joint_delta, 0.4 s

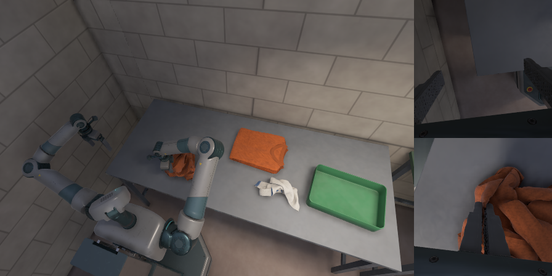R joints 120 7 -112 113 -67 64 -15, 452 52 82, 0 0 -100, 94 34 0, 4. L joints 158 78 -133 112 110 -107 32, 421 513 217, 0 0 -100, 0 -100 0, 128. Torso joints 558. Base. Camera -42 -505 1342, 52 27 -81, 33 -94 -10

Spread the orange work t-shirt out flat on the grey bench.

R507505508497512510492496 L501492509491508492499500 T543 B500500500
